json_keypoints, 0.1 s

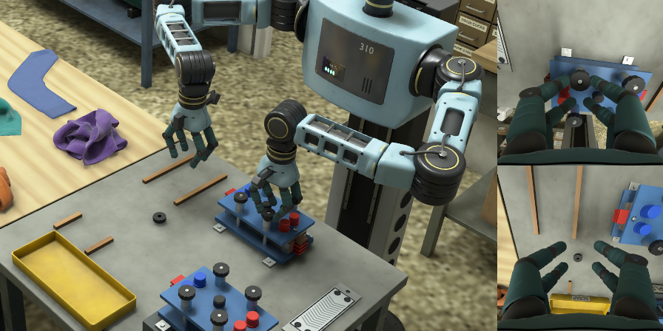R 449 -168 145, 0 0 -100, -13 99 0, 38, tips 18 -27 130, 19 27 131, -19 26 131, -19 -27 131. L 415 58 112, 0 0 -100, 12 -99 0, 23, tips 18 20 131, 19 -20 131, -19 -13 129, -19 13 129. Base. Camera 1442 819 1125, -63 -52 -58, -68 73 9
{"right": {"points": [449.5, -167.4, 265.2, 452.8, -196.2, 145.2, 445.3, -139.2, 145.1], "thumb": [18.0, -26.6, 130.4], "index": [18.6, 27.2, 130.7], "middle": [-18.6, 26.4, 130.9], "ring": [-18.6, -26.9, 130.7]}, "left": {"points": [414.9, 58.3, 232.5, 417.4, 36.6, 112.5, 412.2, 79.7, 112.5], "thumb": [18.4, 19.7, 130.9], "index": [18.6, -19.9, 131.2], "middle": [-18.6, -13.3, 129.1], "ring": [-18.6, 12.5, 128.8]}, "base": [0.0, 0.0, 0.000]}

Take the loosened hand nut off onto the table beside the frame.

{"right": {"points": [449.3, -167.4, 265.2, 452.7, -196.2, 145.3, 445.2, -139.0, 145.2], "thumb": [18.0, -27.3, 130.4], "index": [18.6, 27.7, 130.6], "middle": [-18.6, 26.0, 130.8], "ring": [-18.6, -26.1, 130.9]}, "left": {"points": [419.4, 47.1, 233.0, 428.9, 37.1, 113.0, 409.7, 57.0, 113.0], "thumb": [18.3, 6.7, 126.9], "index": [19.6, 0.1, 124.2], "middle": [-18.6, -2.3, 125.1], "ring": [-18.6, 1.5, 124.8]}, "base": [-0.1, 0.1, 0.000]}
